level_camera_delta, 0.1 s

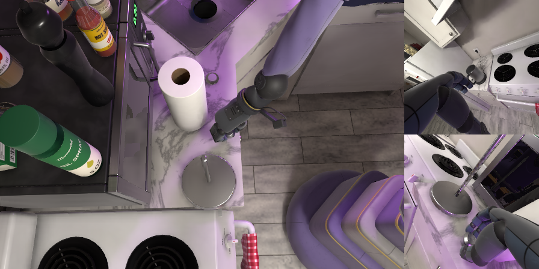R 31 764 249, 0 100 1, -93 0 -38, 23, tips 17 19 105, 26 58 106, 7 58 106. L 304 289 -260, 0 100 0, 69 0 72, 83, tips 17 11 104, 26 -92 107, 7 -92 107. Camera 800, -5 95 30, 100 5 0

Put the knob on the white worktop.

R501506500500500500485t501514497i500490497m500495499 L500500500500500500500
